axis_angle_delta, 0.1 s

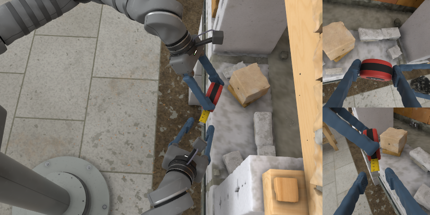R 658 67 1106, 35 80 -49, 91 -40 0, 40. L 693 152 1144, 52 -41 -74, -40 -89 21, 68. Camera 547 -218 1934, 1 39 -92, 100 -1 0

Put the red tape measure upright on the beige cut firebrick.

right position: 0.0 0.0 -0.2; rotation: -0.51 0.58 -0.64 0.2; gripper: 4.2
left position: 0.0 0.0 0.2; rotation: -0.72 -0.69 -0.08 0.1; gripper: 5.9
